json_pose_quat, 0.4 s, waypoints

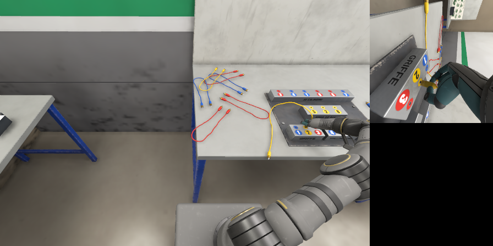R 505 -396 67, 69 -16 -71, 26 97 3, 2, tips 12 29 89, 15 49 92, 5 38 53. Base. Head 0 50. Camera 15 160 651, 64 0 -77, 0 -100 0
{"arm": {"position": [0.505, -0.396, 0.067], "rotation": [0.381, 0.124, 0.916, -0.036], "gripper": 0.002, "thumb": [0.012, 0.029, 0.089], "index": [0.015, 0.049, 0.092], "middle": [0.005, 0.038, 0.053]}, "base": [0.000, 0.000, 0.000], "head": [0.001, 0.873]}

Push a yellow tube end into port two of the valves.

{"arm": {"position": [0.504, -0.399, 0.056], "rotation": [0.376, 0.125, 0.917, -0.037], "gripper": 0.000, "thumb": [0.020, 0.054, 0.071], "index": [0.023, 0.021, 0.068], "middle": [0.005, 0.038, 0.052]}}
